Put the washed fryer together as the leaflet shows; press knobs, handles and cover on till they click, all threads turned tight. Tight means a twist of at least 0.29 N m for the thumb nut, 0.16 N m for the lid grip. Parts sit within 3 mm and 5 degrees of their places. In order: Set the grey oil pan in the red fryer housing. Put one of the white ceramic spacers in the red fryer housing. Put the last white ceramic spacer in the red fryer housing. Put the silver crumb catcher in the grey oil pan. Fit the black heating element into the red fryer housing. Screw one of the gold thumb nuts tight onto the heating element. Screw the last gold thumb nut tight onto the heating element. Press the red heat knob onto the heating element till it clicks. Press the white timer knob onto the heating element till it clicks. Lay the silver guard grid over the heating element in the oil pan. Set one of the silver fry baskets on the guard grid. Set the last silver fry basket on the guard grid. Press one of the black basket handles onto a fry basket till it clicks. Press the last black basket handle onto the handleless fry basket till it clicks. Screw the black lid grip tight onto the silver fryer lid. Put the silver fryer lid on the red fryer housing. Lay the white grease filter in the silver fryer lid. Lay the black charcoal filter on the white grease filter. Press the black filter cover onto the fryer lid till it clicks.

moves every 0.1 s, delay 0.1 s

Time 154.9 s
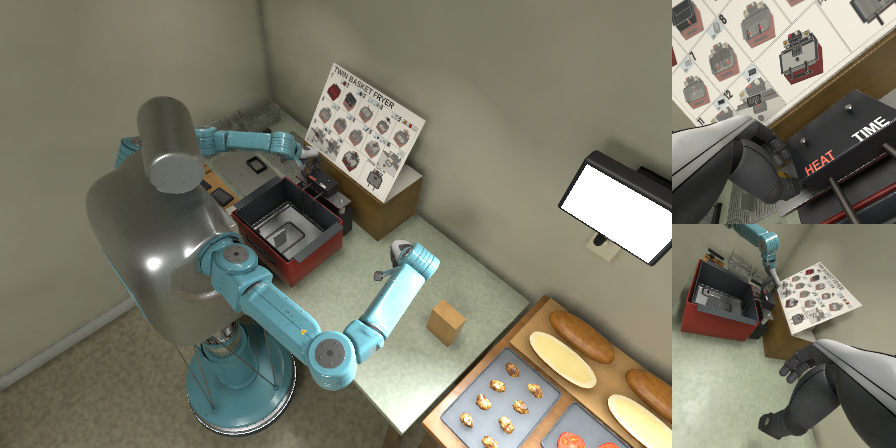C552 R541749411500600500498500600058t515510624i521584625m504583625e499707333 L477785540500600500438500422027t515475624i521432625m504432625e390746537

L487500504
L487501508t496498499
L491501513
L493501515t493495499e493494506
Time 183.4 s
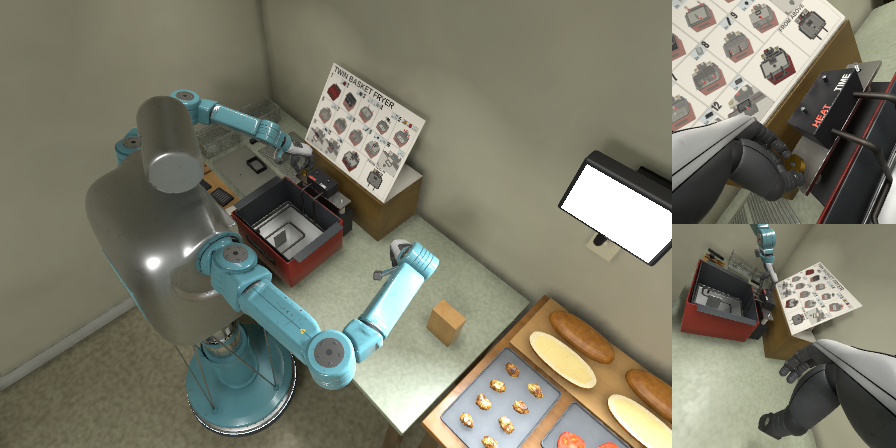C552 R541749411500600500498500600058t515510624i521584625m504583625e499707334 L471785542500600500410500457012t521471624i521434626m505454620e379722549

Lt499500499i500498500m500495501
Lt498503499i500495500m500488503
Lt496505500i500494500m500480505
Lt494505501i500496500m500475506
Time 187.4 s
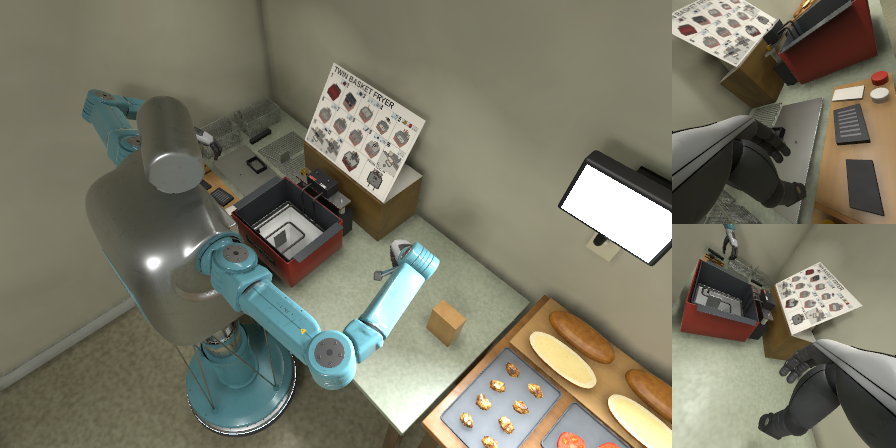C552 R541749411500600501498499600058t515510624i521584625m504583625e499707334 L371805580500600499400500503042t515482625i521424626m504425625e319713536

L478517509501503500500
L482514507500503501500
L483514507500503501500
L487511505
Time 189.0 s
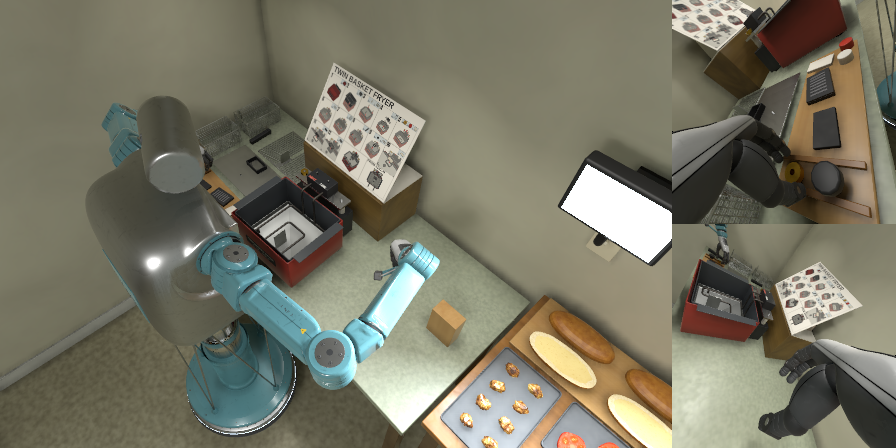C552 R541749411500600500498500600058t515510624i521584625m504583625e499707334 L359824585500600500400500508042t515482625i521424626m504425625e328728539

hold
Lt499500500
hold
hold
L500499499i501501500
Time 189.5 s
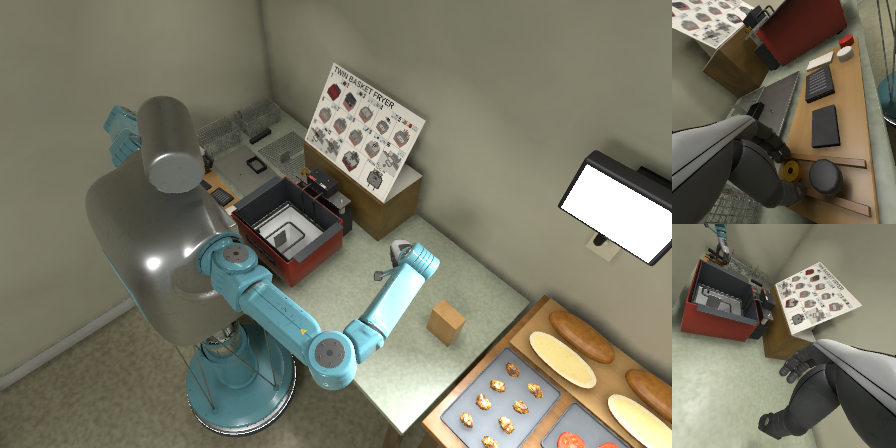C552 R541749411500600501498499600058t515510624i521584625m504583625e499707334 L359825585500600500400500508042t516482625i521424626m504425625e329729539

L500491499e491494497
L500477500e485484496
L499468500
L500477500
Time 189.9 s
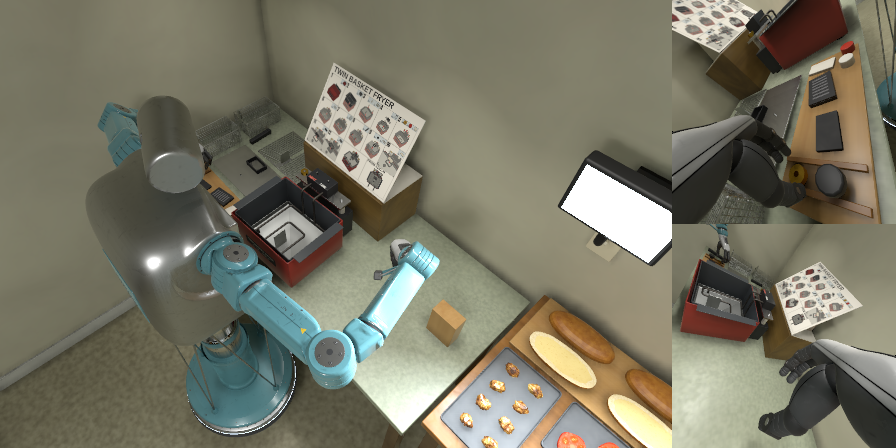C552 R541749411500600500498500600058t515510624i521584625m504583625e499707334 L359819585500600500400500509042t515482625i522425626m504425625e325726538

L501491500i499500500
hold
hold
L499500500
L499500501
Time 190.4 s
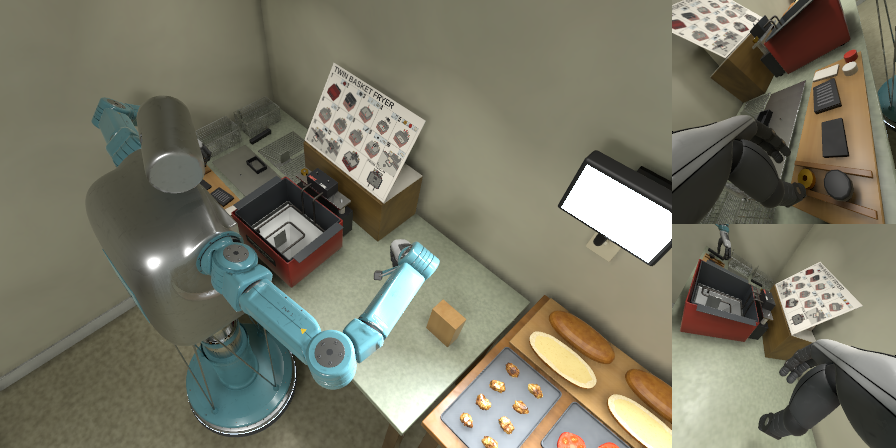C552 R541749411500600500498500600058t515510624i521584625m504583625e499707334 L359814585500600500400500508042t515482625i521425626m504425625e323721538

hold
hold
hold
L500505500500500499500
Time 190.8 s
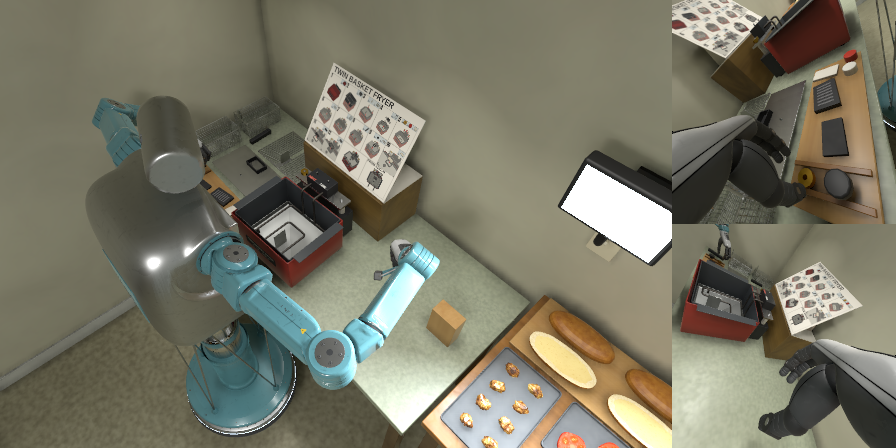C552 R541749411500600500498500600058t515510624i521584625m504583625e499707334 L359814585500600500400500509042t515482625i521425626m504425625e323721538

L500510500
L501517499
L501522499
L500522499e507523498
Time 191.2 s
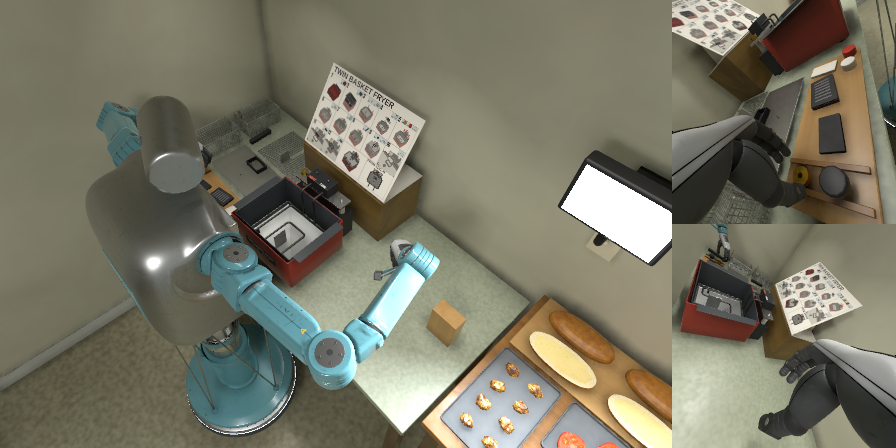C552 R541749411500600500498500600058t515510624i521584625m504583625e499707334 L359820585501600500400501509042t515482625i521425626m504425625e325725538

L499518500e506521497
L499510500
L500505500
hold
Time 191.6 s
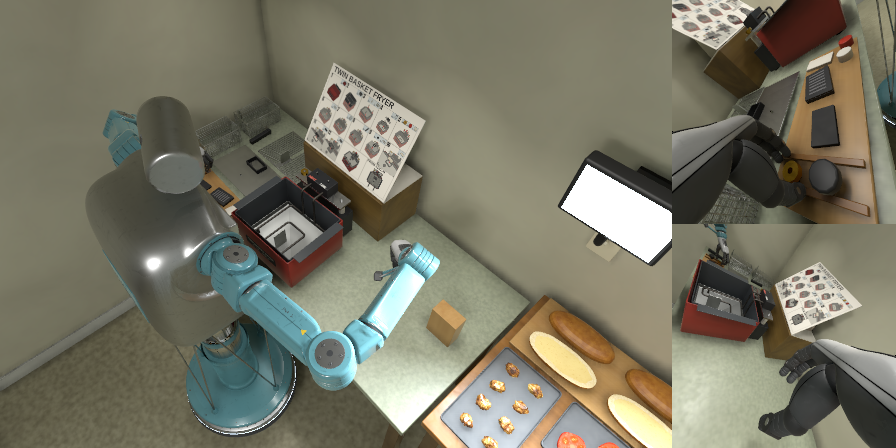C552 R541749411500600501498499600058t515510624i521584625m504583625e499707334 L359825585500600500400500508041t515481624i521425626m504425625e327732537

hold
L500499499
L500491499i501499500
L500477500e486484497
L500469500
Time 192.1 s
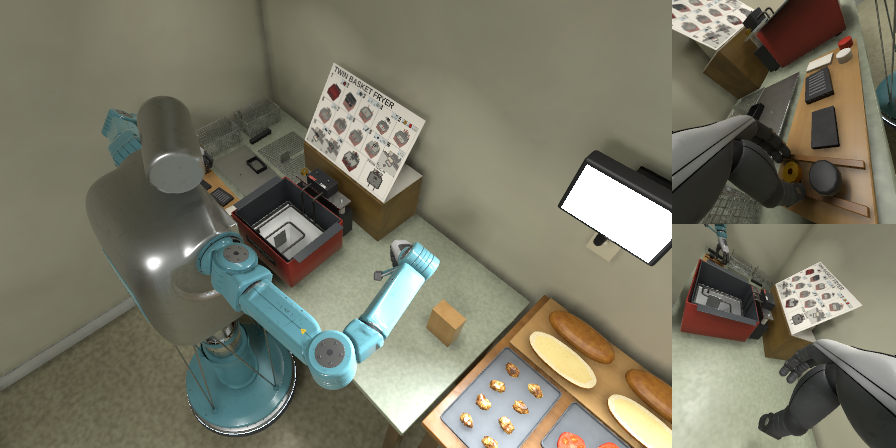C552 R541749412500600500498500600058t515510624i521584625m504583625e499707334 L359823585500600500400500509042t515482625i521425626m504425625e326730537

L500477500
Li499500500
hold
hold
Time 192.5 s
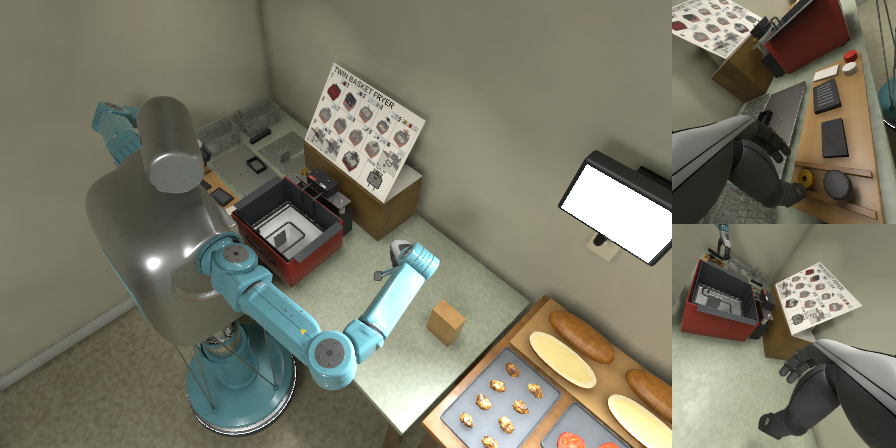C552 R541749411500600500498500600058t515510624i521584625m504583625e499707334 L359815585500600500400500509042t515482625i522424626m504425625e322723537

L500500501500498500500t500503500i500498500m500498500
L501500501500495500500t500508500i500492500m500492500
L502501502500490500500t500513500i500487500m500487500
L503502503500486499500t500516500i500484500m500484500
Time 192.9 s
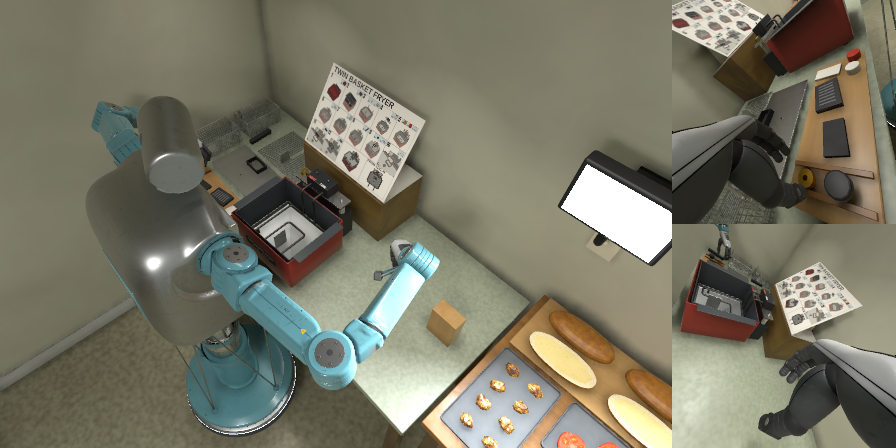C552 R541749411500600500498500600058t515510624i521584625m504583625e499707334 L359815585501600500400501505047t515484625i521422626m504422625e321723536

L503503503500484499500m500488500
L503503503500484499500
L503502503500484500500
L504502502500484500500
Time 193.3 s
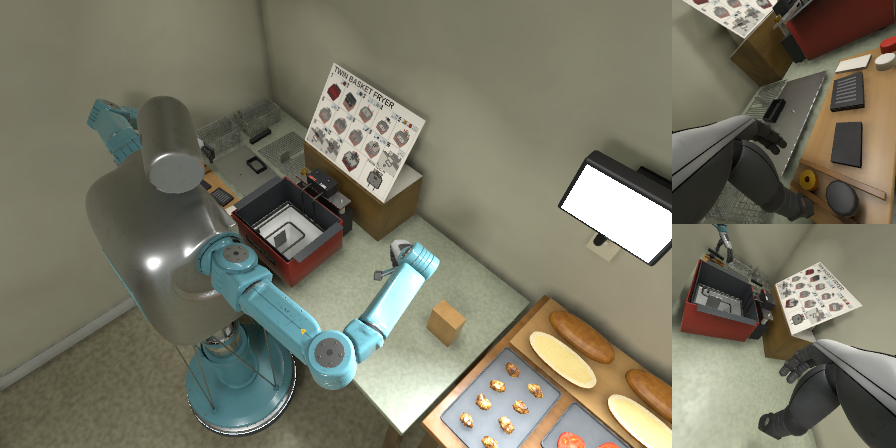C552 R541749411500600500498500600058t515510624i521584625m504583625e499707334 L361816586502600500401502483078t515499625i521406626m504406626e320720536

L504502502500484499500
L503503503500485499500
L503503503501485499500
L504502503501484499500
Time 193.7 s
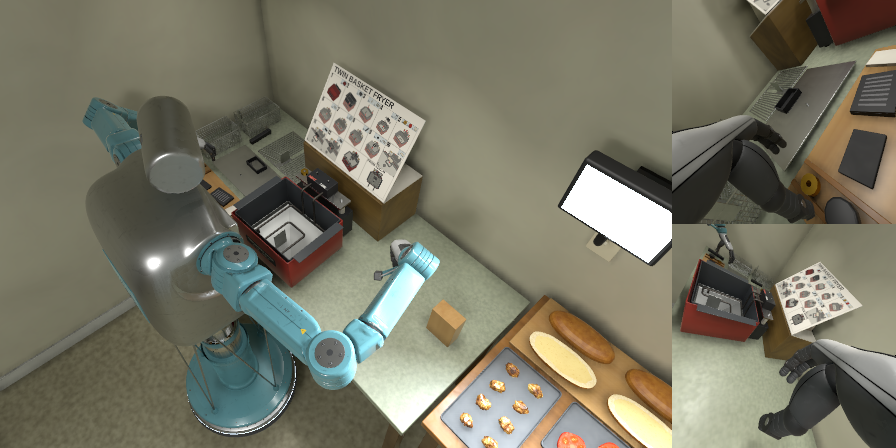C552 R541749411500600500498500600058t515510624i521584625m504583625e499707334 L362817587502600500408502461079t515500625i521406626m504406625e318719535

L503503502500484500500
L503502503500485500500
L502502502500491499500
hold
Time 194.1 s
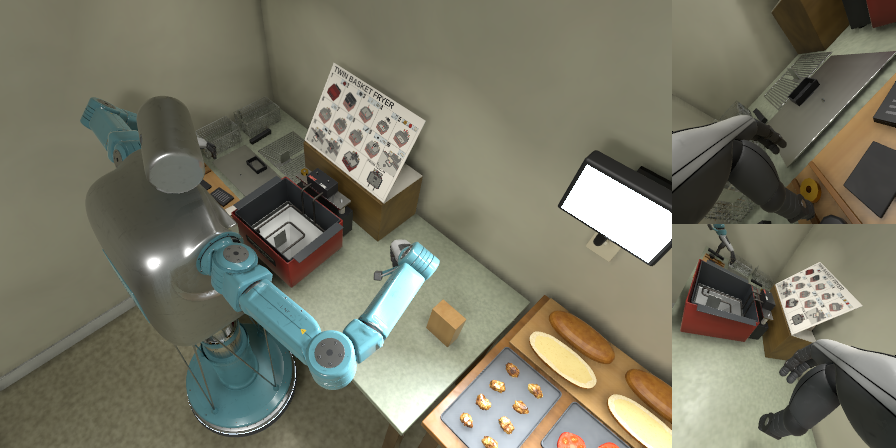C552 R541749411500600500498500600058t515510624i521584625m504583625e499707334 L364818589502600501419503441079t515500625i521406626m504406625e317718534

hold
L500500500
hold
hold
L500502500
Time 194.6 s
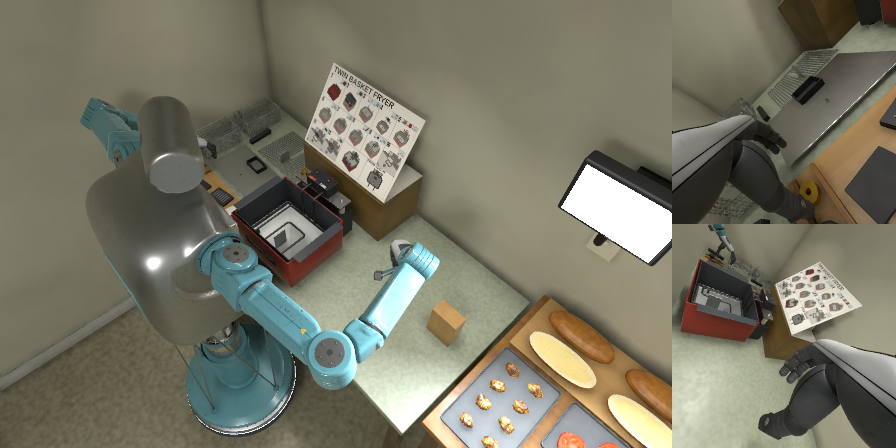C552 R541749411500600500498500600058t515510624i521584625m504583625e499707334 L364818589503600501421503439079t515500625i521406626m504406625e317719534

L500504500501500501500
L500507500
L501511499
L501513500500499500500
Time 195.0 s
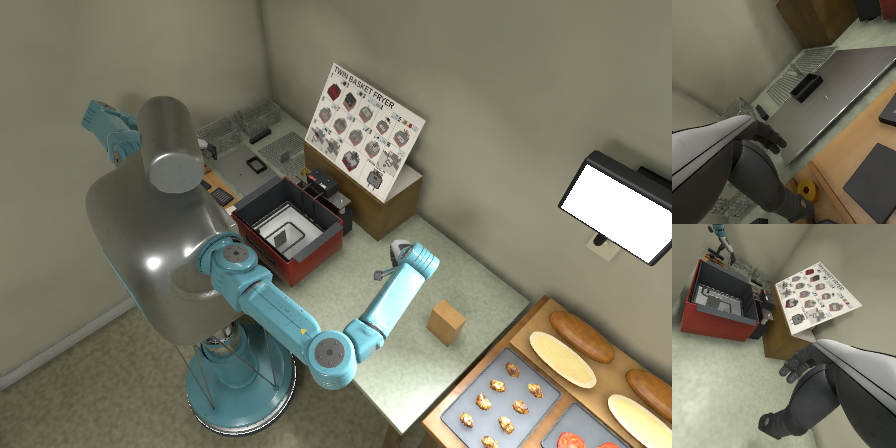C552 R541749411500600500498500600058t515510624i521584625m504583625e499707334 L364820589502600502421503439079t515500625i521406626m504406625e317720534

L501513500e499517494
L500508500e499512496
L500503499
hold
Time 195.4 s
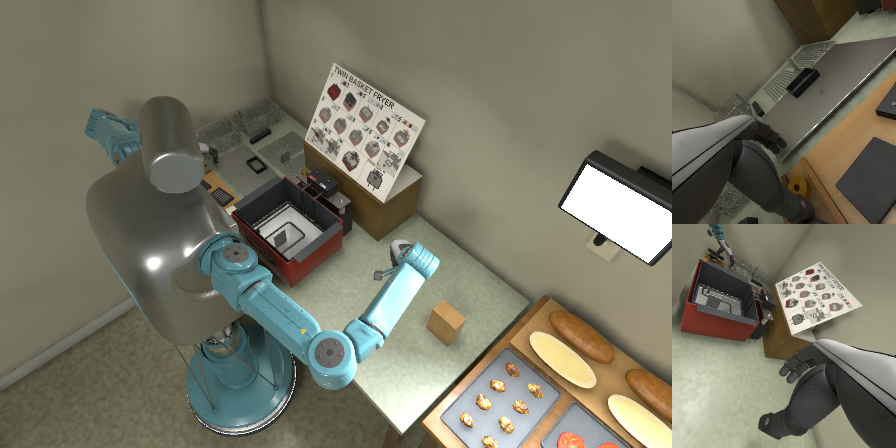C552 R541749411500600500498500600058t515510624i521584625m504583625e499707334 L364824589502600502422503438079t515500625i521406626m504406625e317726532

hold
Lt500498500i500502500m500502500
Lt500493500i500507500m500508500
Lt500489500i500511500m500512500
Lt500489500i500511500m500512500
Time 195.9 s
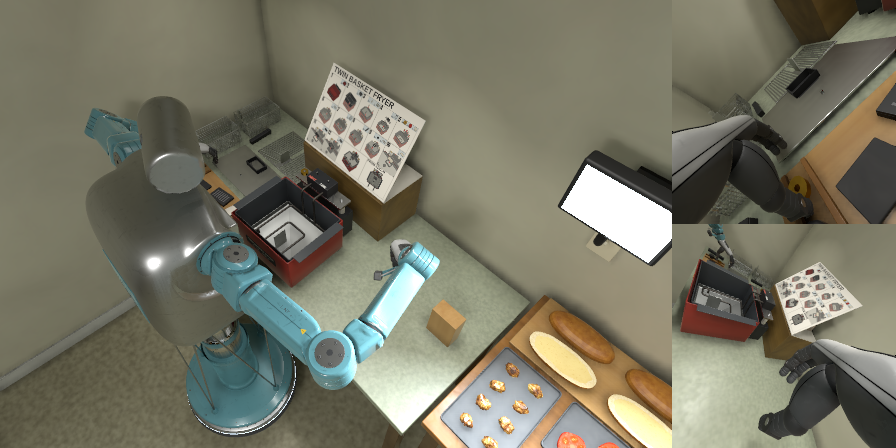C552 R541749411500600500498500600058t515510624i521584625m504583625e499707334 L364824589502600502422503438071t515497625i521410626m504410626e317726532

Lt500490500i500511500m500512500
Lt500490500i500511500m500512500
Lt500490500i500511500m500506500
Lt500491500i500506500m500506500
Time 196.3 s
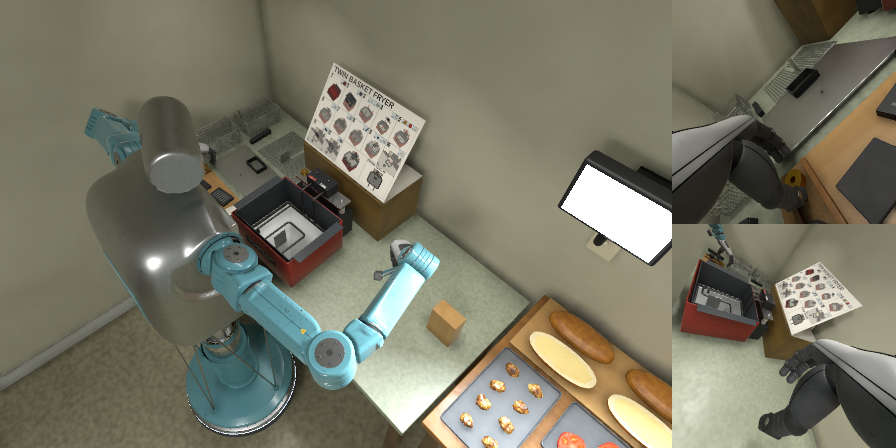C552 R541749411500600500498500600058t515510624i521584625m504583625e499707334 L364824589502600502422503438044t515485625i521424626m504426626e317726532

Lt500498499i500503499m500502499
Lt501484496i500511497m500507498
Lt503465488i499525492m500514496
Lt504464486i499525491m500515495
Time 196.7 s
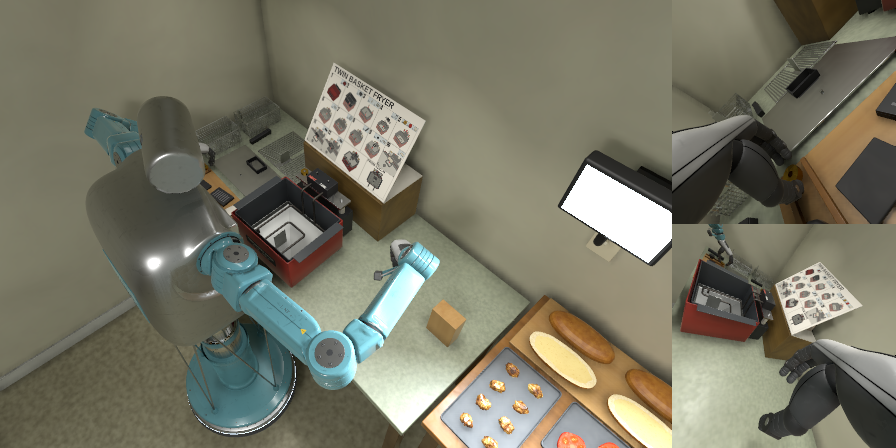C552 R541749411500600500498500600058t515510624i521584625m504583625e499707334 L364824589502600502422503438025t515473623i521435624m504431624e317726532

Lt499511503i501490503m500496502
L499504499t499522506i501484504m500490503
Lt499525506i502482504m500488504
Lt500511502i501493501m500495501
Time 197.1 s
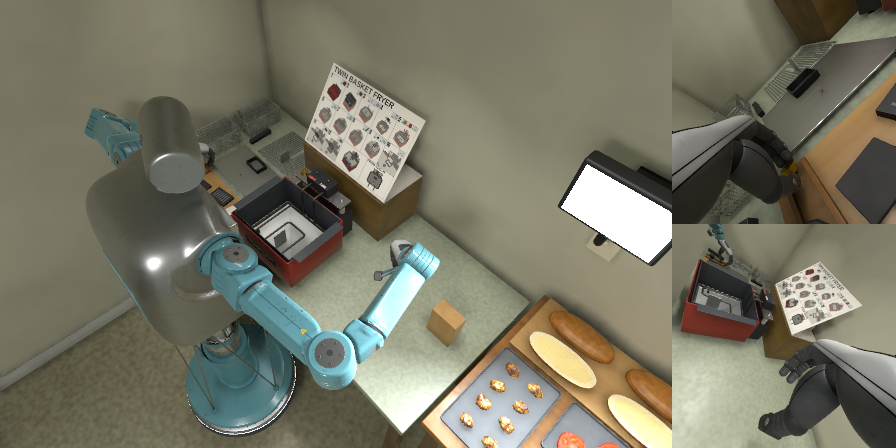C552 R541749411500600500498500600058t515510624i521584625m504583625e499707334 L364825589502600502421503438028t515474624i521431625m504431625e317726532

Lt501500500i500501500m500499500
Lt500496499m500502499
hold
Lt500498500
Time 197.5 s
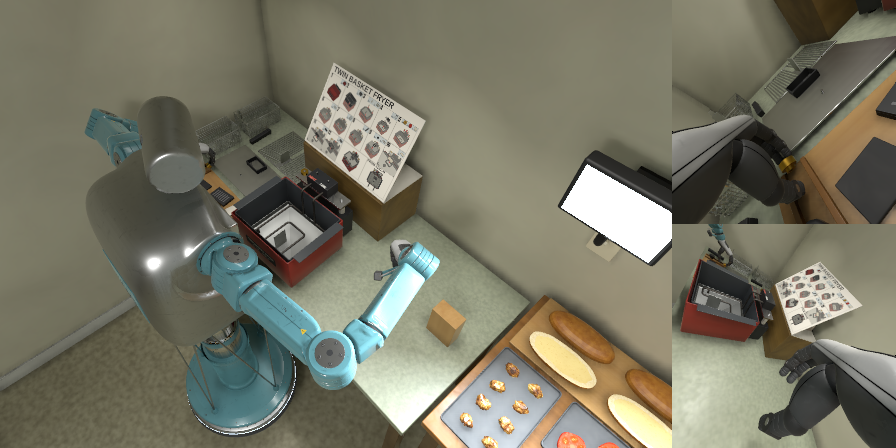C552 R541749411500600500498500600058t515510624i521584625m504583625e499707334 L364825589502600502422503438034t515478624i521429626m504429625e317726532

Lt500499500
Li500501499
hold
hold
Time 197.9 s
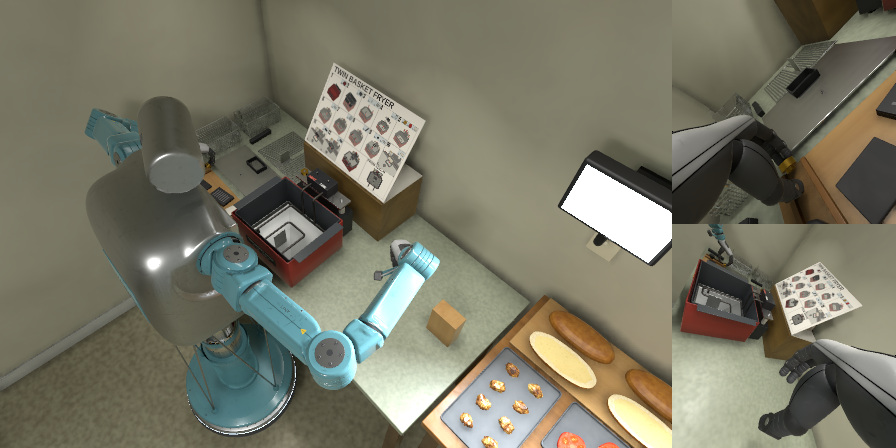C552 R541749411500600500498500600058t515510624i521584625m504583625e499707334 L364824589502600502422503438032t515477624i521430625m504430625e317726532

L499499500
L499497499
L499496499
L498496499
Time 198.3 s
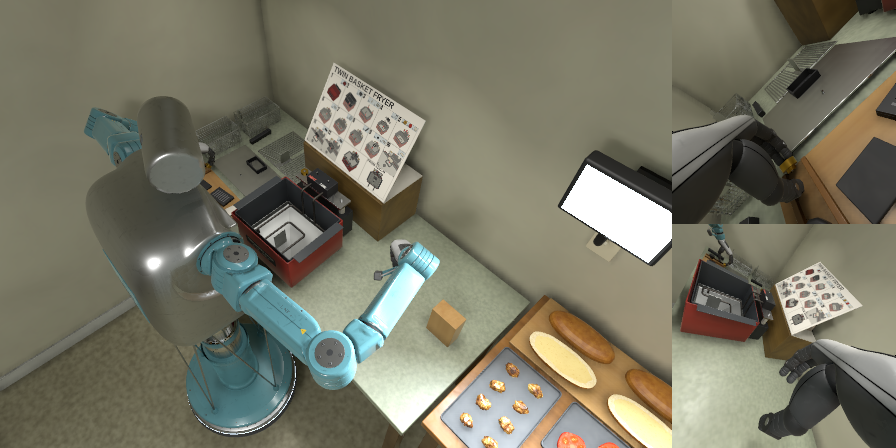C552 R541749411500600500498500600058t515510624i521584625m504583625e499707334 L364824589502600502422503438032t515477624i521430625m504430625e317726532

L497496499
L496497498e496499497
L496498497e495500495
L496499496
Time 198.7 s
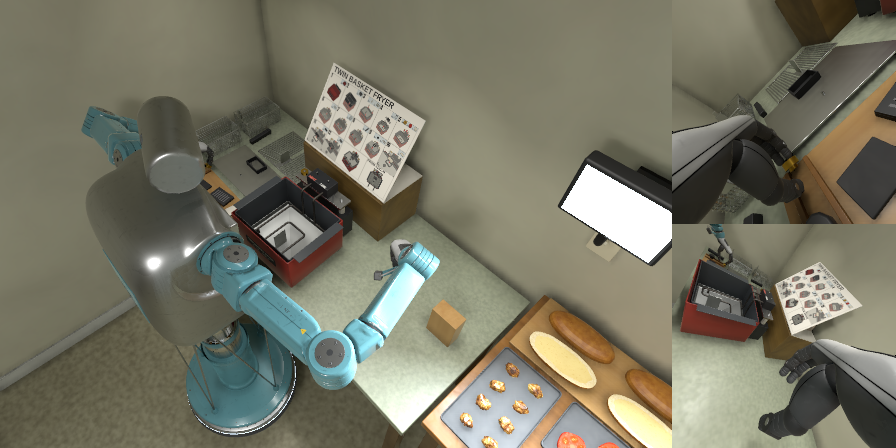C552 R541749411500600500498500600058t515510624i521584625m504583625e499707334 L363822588502600502421503438032t515477624i521430625m504430625e315724531

L496498497
L496498497
L496499497
L496499497
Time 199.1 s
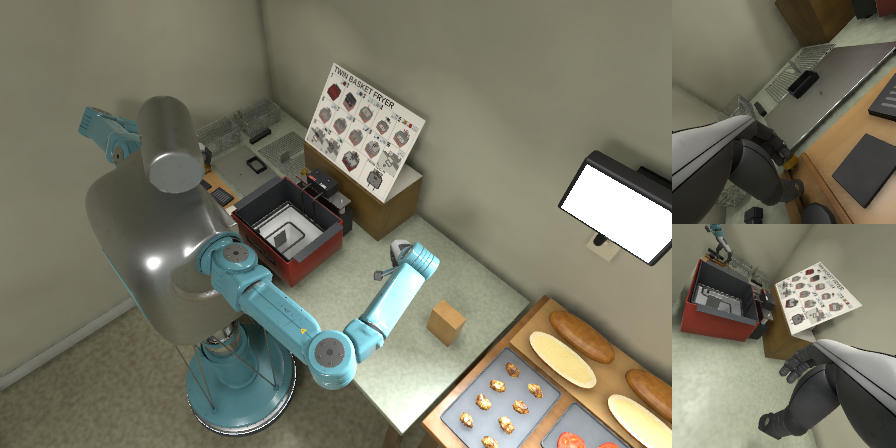C552 R541749411500600500498500600058t515510624i521584625m504583625e499707334 L361822587502600502421503438032t515477624i521430625m504430625e314723530

hold
hold
hold
hold
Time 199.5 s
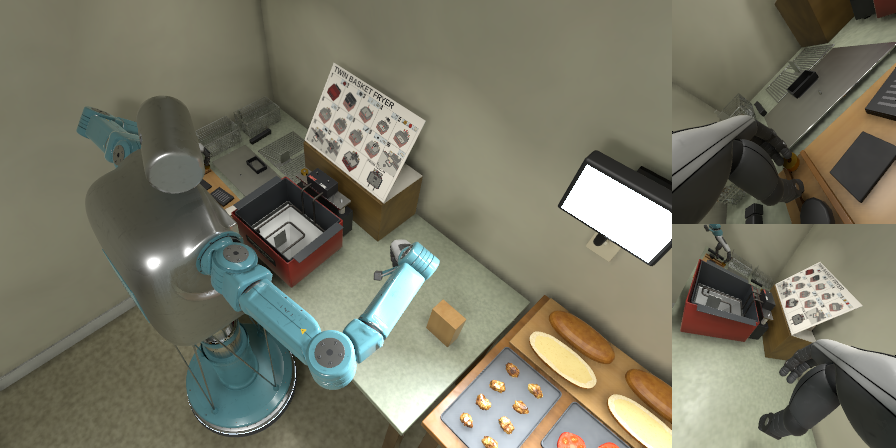C552 R541749411500600500498500600058t515510624i521584625m504583625e499707334 L360821586502600502421503438032t515477624i521430625m504430625e313723529

L500499500t500505500i500495500m500495500e498501498
L501497500e498500498
L504497502500501501500e501498501
L507496506499501501500
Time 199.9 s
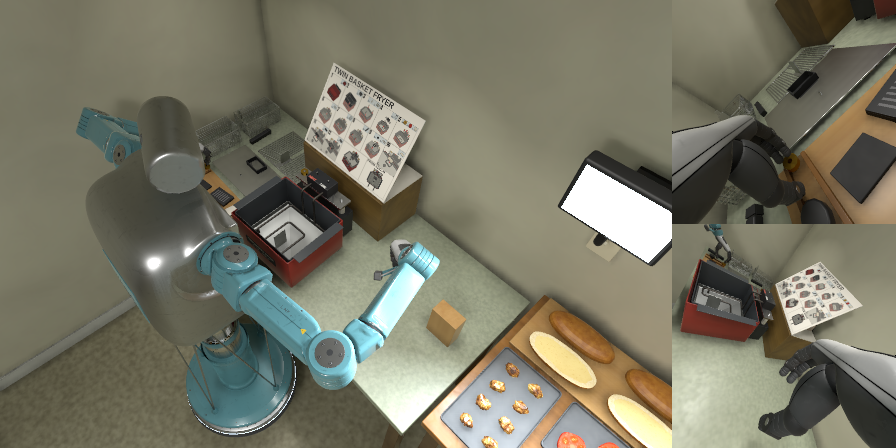C552 R541749411500600500498500600058t515510624i521584625m504583625e499707334 L360821586502600502421503438040t515481624i521426625m504426625e313723529

L510498509498501502500
L511498510
L507499507499501501500
hold
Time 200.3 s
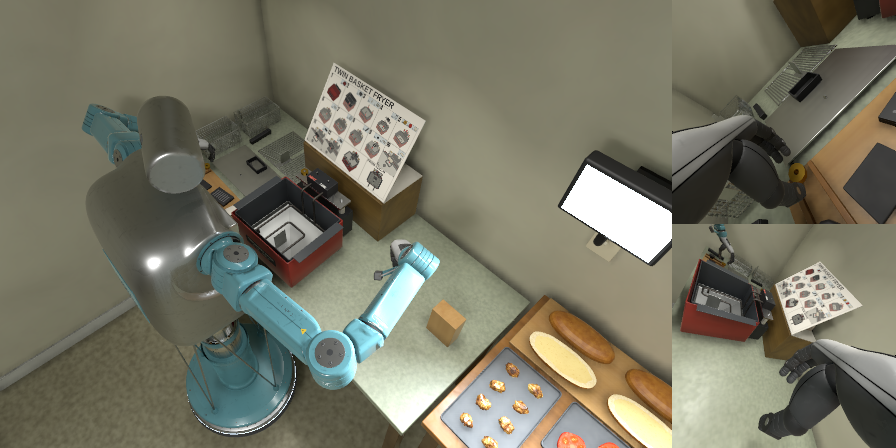C552 R541749411500600500498500600058t515510624i521584625m504583625e499707334 L364820590500600500420500439041t515481624i521425625m504425625e316722532

hold
hold
L500502500t500498500i500502500m500502500
L500504500t500495499m500501500
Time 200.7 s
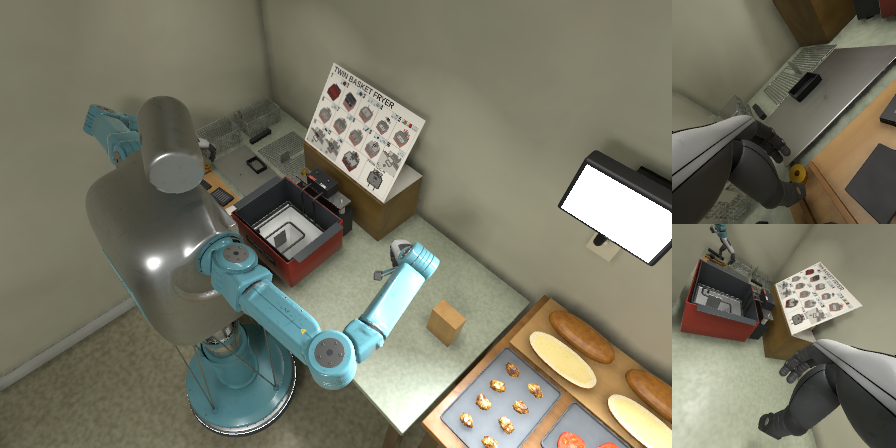C552 R541749411500600500498500600058t515510624i521584625m504583625e499707334 L365820590500600500420500440041t515481624i521425625m504425625e316723533

L500508500t501485497i500507499m500504499
L500512500t500498500i500500501m500501500
L500513500t501491498i500506499m500504499
L500512500t499507502i500498501m500500501
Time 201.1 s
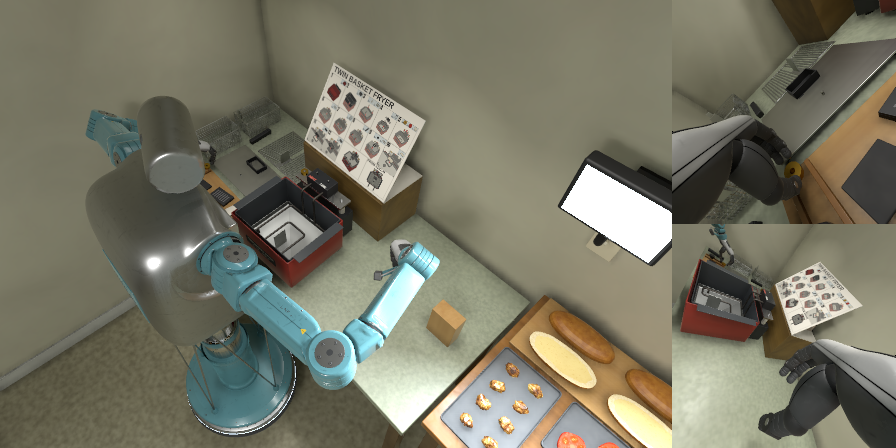C552 R541749411500600500498500600058t515510624i521584625m504583625e499707334 L365824590500600500420500440030t516473623i521429625m504427625e317727532

L501508500
L501503500501500500500m500498501
L500500500
hold
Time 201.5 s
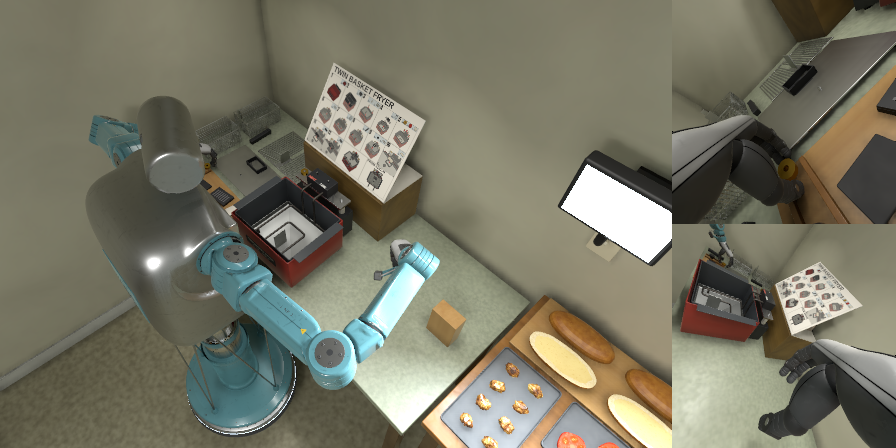C552 R541749411500600500498500600058t515510624i521584625m504583625e499707334 L365826590500600500420500440036t515478625i521428626m504427625e317731531

Lt500495500i500503500m500503500
Lt500493500i500509500m500509500
Li500506500m500511500
Lt500494500i500506500m500506500
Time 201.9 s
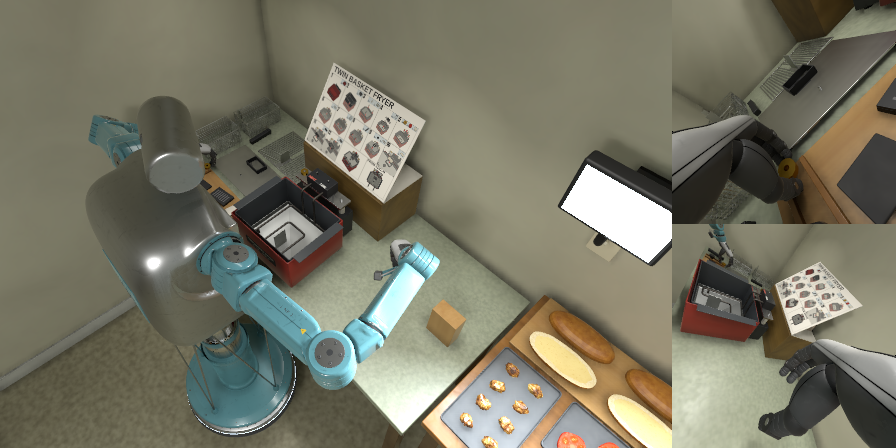C552 R541749411500600500498500600058t515510624i521584625m504583625e499707334 L365826590500600501420500440026t515474625i521433626m504432626e317731531

Lt500499499i500502499m500500499
Lt501492498i500505499m500501499
Lt501486496i500509497m500504498
Lt501488497i500507498m500503499
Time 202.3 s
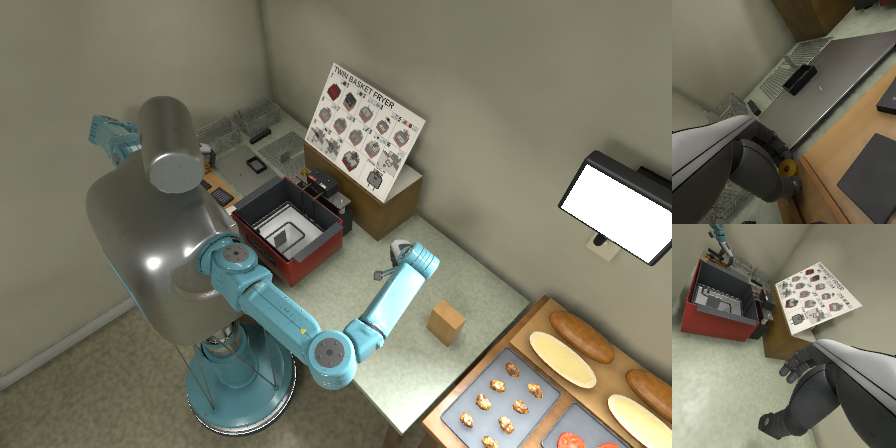C552 R541749411500600500498500600058t515510624i521584625m504583625e499707334 L365826590500600501420500440022t515472624i521435625m504435625e317731531

Lt501487496i499509497m501504498
L500498500
L500495500t502486496i499510497m500505498
L500487500
